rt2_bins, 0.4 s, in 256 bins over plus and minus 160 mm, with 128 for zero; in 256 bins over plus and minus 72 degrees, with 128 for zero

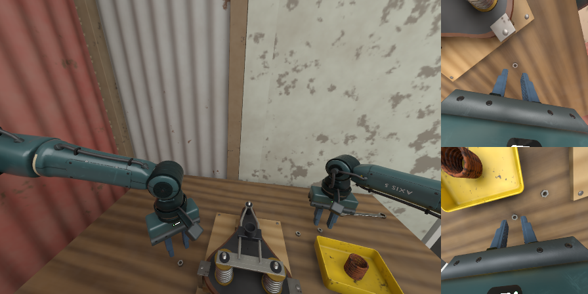R 538 -248 44, 0 -1 -100, 14 99 -1, 28. L 358 171 77, 1 0 -100, -68 74 -1, 28. Base. Camera 120 17 469, 90 17 -40, 18 -98 0

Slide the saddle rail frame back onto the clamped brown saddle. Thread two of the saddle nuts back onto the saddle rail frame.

0 128 128 128 128 128 128 191 128 129 107 128 128 136 190 128 128 128
